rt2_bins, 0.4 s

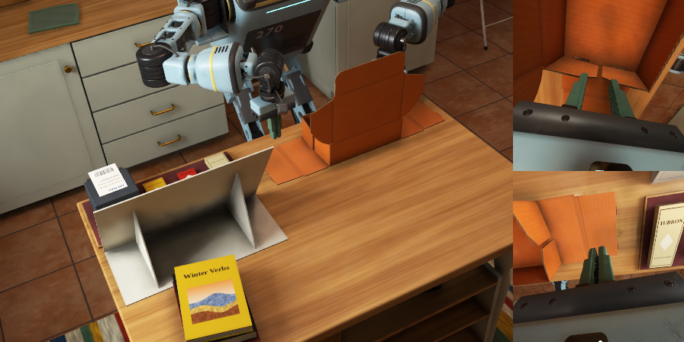R 522 -243 112, 0 0 -100, 9 -100 0, 3. L 527 117 83, 3 -1 -100, -100 1 -3, 34. Base. Camera 1814 -822 1163, -71 28 -64, 43 90 -9

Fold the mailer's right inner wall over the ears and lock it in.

0 129 88 83 127 127 135 255 128 128 128 128 128 128 172 128 128 128
